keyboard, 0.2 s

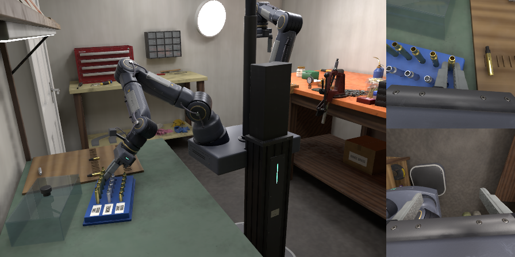R 378 139 1770, 0 100 0, 88 0 48, 110. L -333 498 1002, -66 72 -21, -30 0 95, 10. Base. Camera 547, -1 31 95, 100 4 0

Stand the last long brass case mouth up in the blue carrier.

L> z15
